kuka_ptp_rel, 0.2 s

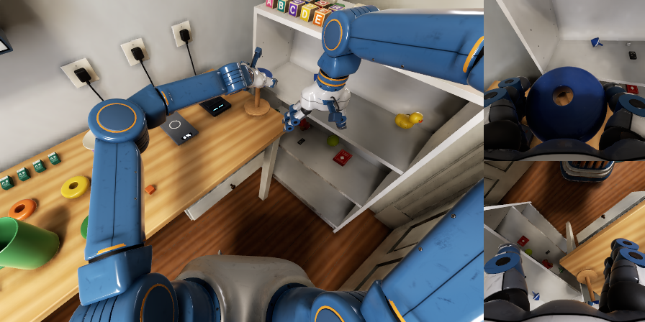R joints -4 18 10 95 -25 72 -68, 485 -182 231, 0 0 -100, 0 100 0, 115, tips 0 -72 116, 15 70 117, -15 70 117. L joints 15 66 57 73 63 -29 -42, 773 -39 179, 81 -37 -46, -46 -88 -11, 97, tips 0 62 115, 15 -54 118, -16 -63 116. Torso joints 36. Camera 90 -15 615, 57 4 -82, 5 -100 -1

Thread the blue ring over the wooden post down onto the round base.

R: PTP_REL {A1 0.00, A2 -0.05, A3 0.00, A4 0.06, A5 0.00, A6 -0.02, A7 0.01}
L: PTP_REL {A1 -1.45, A2 0.86, A3 -0.63, A4 -2.49, A5 1.25, A6 0.43, A7 -1.41}
L: GRIP(82.9)
